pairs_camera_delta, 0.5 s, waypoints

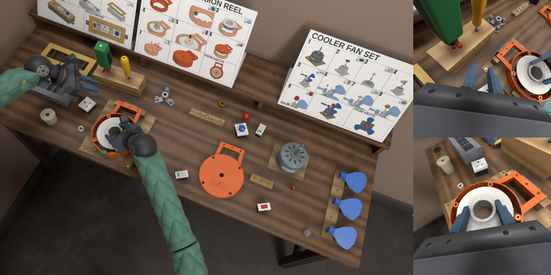R -336 -21 1241, -64 -25 73, 67 -64 37, 57. L -422 -194 1272, 64 17 75, 22 89 -39, 24. Base. Camera 1201, 9 -42 -90

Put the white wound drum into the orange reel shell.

R: position x=-1 y=+3 z=+5 rotation rx=-0.2 ry=+0.3 rz=-0.6 grip=+19 | L: position x=-1 y=+0 z=+0 rotation rx=+0.2 ry=+0.1 rz=+0.4 | base forward=+0 left=+0 turn_left=+0.0
